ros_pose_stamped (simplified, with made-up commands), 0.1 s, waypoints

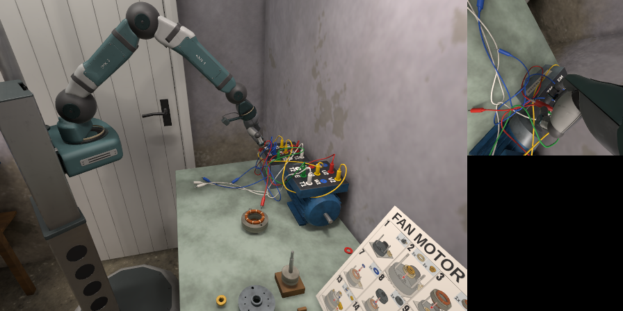R 571 -341 169, 3 -71 -70, 63 56 -54, 0, tips 17 37 105, 19 58 108, 7 45 63. Base. Camera -112 -967 657, 56 67 -49, 75 -66 -3
pose: {position: {x: 0.5715, y: -0.3410, z: 0.1687}, orientation: {x: 0.303, y: 0.871, z: -0.361, w: 0.141}}
gripper: {position: 0.0000}
thumb: {thumb_x: 0.0174, thumb_y: 0.0367, thumb_z: 0.1055}
index: {index_x: 0.0192, index_y: 0.0576, index_z: 0.1075}
middle: {middle_x: 0.0068, middle_y: 0.0449, middle_z: 0.0628}
base: {forward: 0.0000, left: 0.0000, turn_left: 0.000}

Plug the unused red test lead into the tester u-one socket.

pose: {position: {x: 0.6608, y: -0.3426, z: 0.2097}, orientation: {x: 0.421, y: 0.790, z: -0.325, w: 0.305}}
thumb: {thumb_x: 0.0197, thumb_y: 0.0514, thumb_z: 0.0974}
index: {index_x: 0.0214, index_y: 0.0429, index_z: 0.0984}
middle: {middle_x: 0.0068, middle_y: 0.0450, middle_z: 0.0627}
base: {forward: 0.0001, left: 0.0000, turn_left: 0.001}
